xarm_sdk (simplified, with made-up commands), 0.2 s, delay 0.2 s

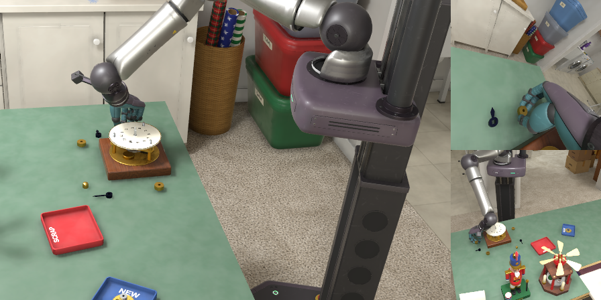R 584 -129 17, 0 0 -100, -30 -95 0, 13, tips 15 32 124, 24 61 125, 5 59 125, -10 43 56, -22 42 50. Base. Camera 260 1416 977, 2 -84 -54, -99 -9 11
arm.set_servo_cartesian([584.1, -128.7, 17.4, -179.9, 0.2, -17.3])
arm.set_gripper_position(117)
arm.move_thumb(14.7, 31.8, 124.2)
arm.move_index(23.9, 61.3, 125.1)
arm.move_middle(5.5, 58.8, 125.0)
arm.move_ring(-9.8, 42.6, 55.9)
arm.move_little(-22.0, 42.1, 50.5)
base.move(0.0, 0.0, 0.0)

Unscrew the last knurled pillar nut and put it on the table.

arm.set_servo_cartesian([584.2, -128.6, 17.0, -179.9, 0.1, -17.1])
arm.set_gripper_position(0)
arm.move_thumb(14.3, 41.8, 121.8)
arm.move_index(22.2, 55.6, 123.3)
arm.move_middle(5.5, 53.8, 123.0)
arm.move_ring(-9.9, 42.1, 56.5)
arm.move_little(-21.7, 42.2, 50.5)
